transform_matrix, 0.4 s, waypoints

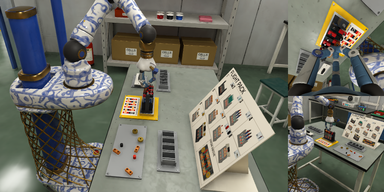R 413 -59 131, 0 0 -100, -100 1 0, 0, tips 0 -6 146, 5 3 146, -5 3 146. Base. Camera 439 -1007 658, -3 85 -53, 100 6 4
matrix: -0.014 -1.000 0.002 0.413 -1.000 0.014 0.003 -0.059 -0.003 -0.002 -1.000 0.131; gripper: 0.000; thumb: 0.000 -0.006 0.146; index: 0.005 0.003 0.146; middle: -0.005 0.003 0.146
base: 0.000 0.000 0.000

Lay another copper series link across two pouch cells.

matrix: -0.014 -1.000 0.001 0.414 -1.000 0.014 0.003 -0.059 -0.003 -0.001 -1.000 0.141; gripper: 0.019; thumb: 0.000 -0.018 0.146; index: 0.015 0.009 0.147; middle: -0.015 0.009 0.147
